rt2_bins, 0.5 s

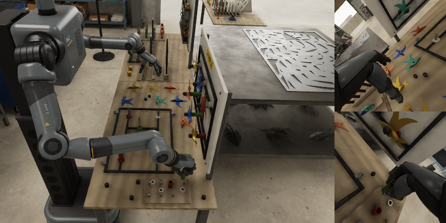R 590 -308 76, 5 3 -100, 94 34 6, 10, tips 17 34 123, 25 61 125, 6 60 124, -13 40 59. L 415 402 151, -1 0 -100, -99 16 1, 96, tips 17 13 122, 29 -106 123, 6 -107 125, -18 -107 121. Base. Camera 485 -966 913, 3 79 -62, 100 -1 4

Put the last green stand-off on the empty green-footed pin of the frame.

0 84 199 152 126 129 128 255 128 130 128 128 127 128 128 128 128 128 130 127 128 128 128 128 128 128 0 128 128 128 128 128 128 128 128 128 128 128 128 128 128 128
